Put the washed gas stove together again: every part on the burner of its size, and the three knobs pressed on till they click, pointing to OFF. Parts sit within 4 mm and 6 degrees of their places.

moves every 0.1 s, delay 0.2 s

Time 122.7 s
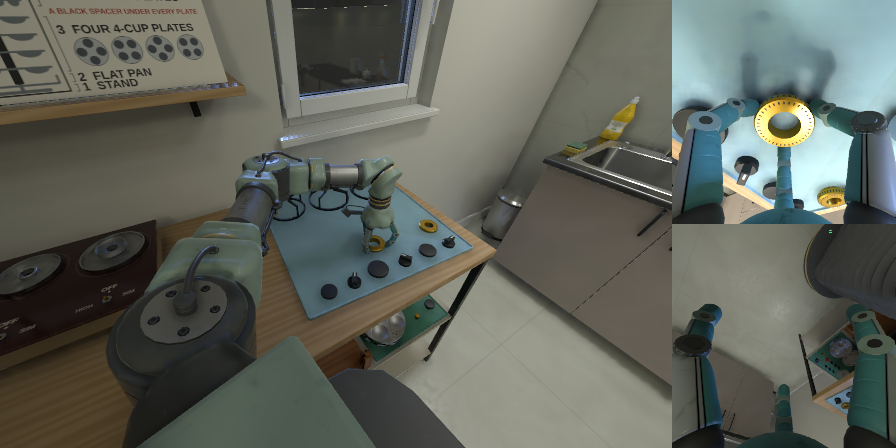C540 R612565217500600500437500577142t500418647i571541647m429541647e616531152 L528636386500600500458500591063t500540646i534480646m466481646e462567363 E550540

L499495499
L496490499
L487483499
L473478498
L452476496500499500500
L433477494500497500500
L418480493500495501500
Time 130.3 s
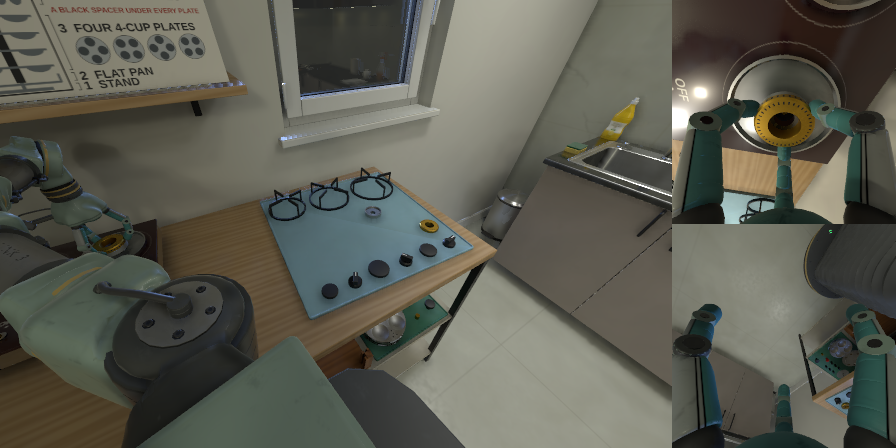C540 R612565218500600500437500577142t500418647i571541647m429541647e617531153 L349615365501600500404501529062t500540646i533481646m466481646e382550304 E550540

Lt500502500i501499500m499499500
Lt500503500i502499500m498499500
Lt500503500i503499500m498499500
Lm498499500
Lt500501500
Li501499500
L500496499t500504500i505497500m495497500
L500492499
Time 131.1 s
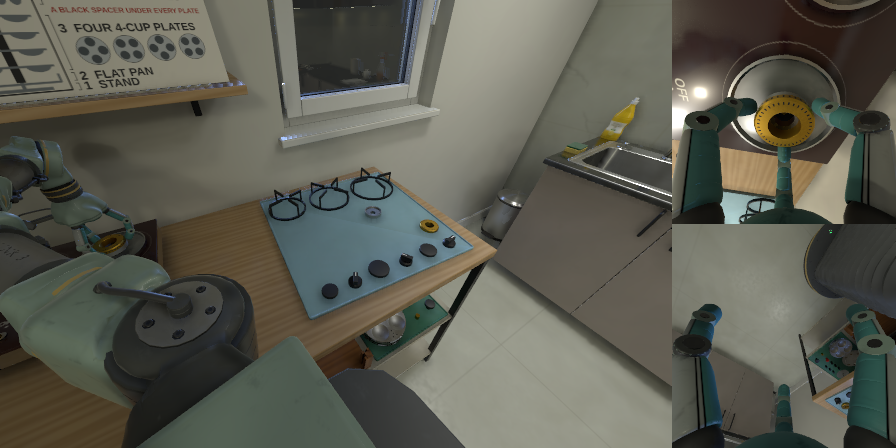C540 R612565218500600500437500577142t500418647i571541647m429541647e617531153 L349615365501600500404501529070t500544646i537479646m463479646e382550304 E550540

L503487499t500504500
L507482499
L515481499e498491489
L524484499501501500500
L532489500501502500500t500495500i496503500m505502500
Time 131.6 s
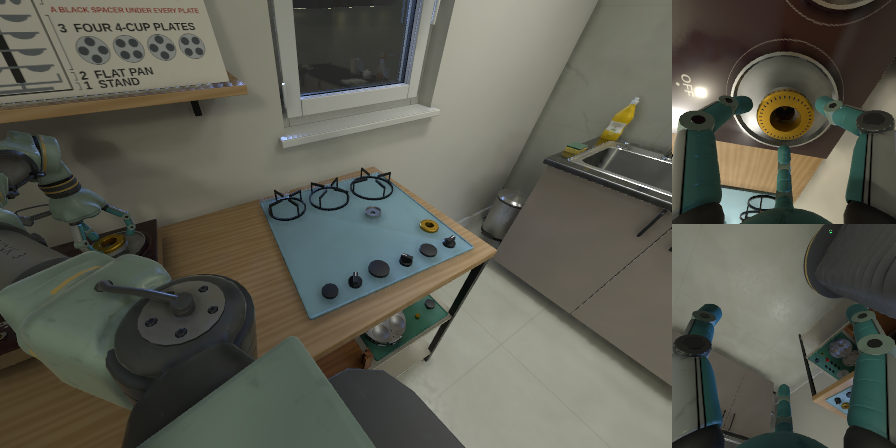C540 R612565218500600500437500577142t500418647i571541647m429541647e617531153 L350612365501600500404501529080t500548646i541476646m458476646e382548304 E550540

L536494501501504500500
L538497501500505500500
L538498501500506500500i498501500
L538499501500507500500t500493499i491505499m509505498
L539500501500508500500t500497500i496502500m504503500
